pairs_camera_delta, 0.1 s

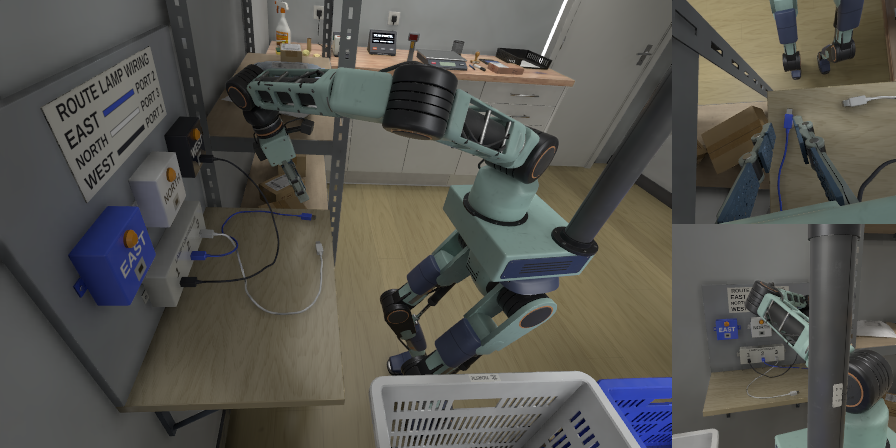R -91 -88 855, 28 64 71, 26 66 -70, 30. Base. Camera 1426, 7 -78 -62

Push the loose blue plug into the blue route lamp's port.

position x=-1 y=+15 z=+12 rotation rx=-0.6 ry=+3.2 rz=+3.1 | base forward=+0 left=+0 turn_left=+0.0
